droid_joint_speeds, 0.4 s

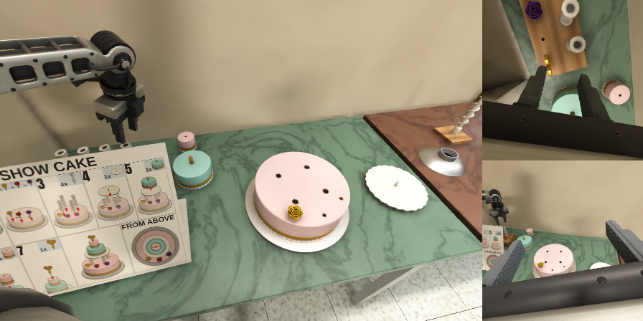R joints 5 57 75 135 -59 87 -7, 258 -308 557, 76 63 -16, 65 -73 22, 110. L joints 91 65 -100 88 -102 88 117, 458 446 205, -2 26 -97, 100 4 -1, 43. Torso joints 460. Base. Head 18 46. Camera 116 25 574, 66 21 -72, 31 -95 0

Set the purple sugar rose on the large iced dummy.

[0.00, 0.00, 0.00, 0.00, 0.00, 0.00, 0.00, 0.00, -0.15, 0.52, -0.02, 0.08, -0.08, -0.14, 0.18, 0.61, 0.000, 0.000, 0.000, 0.000, 0.00, 0.00]
